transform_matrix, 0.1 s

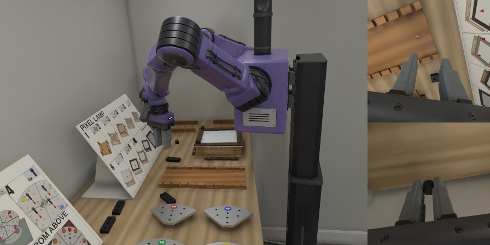R 672 -209 105, 24 4 -97, -17 99 0, 17. L 381 220 129, 0 0 -100, 94 -34 0, 34. Base. Camera -39 1061 531, 35 -88 -33, -94 -34 -8
right matrix: -0.955 -0.172 0.241 0.672 -0.167 0.985 0.039 -0.209 -0.245 -0.003 -0.970 0.105; gripper: 0.017
left matrix: 0.342 0.940 0.002 0.381 0.940 -0.342 0.000 0.220 0.000 0.002 -1.000 0.129; gripper: 0.034
base: 0.000 0.000 0.000

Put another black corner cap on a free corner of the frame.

right matrix: -0.955 -0.172 0.243 0.672 -0.168 0.985 0.039 -0.209 -0.247 -0.003 -0.969 0.105; gripper: 0.000
left matrix: 0.342 0.940 0.002 0.381 0.940 -0.342 0.000 0.220 0.001 0.002 -1.000 0.129
base: -0.013 0.000 0.000
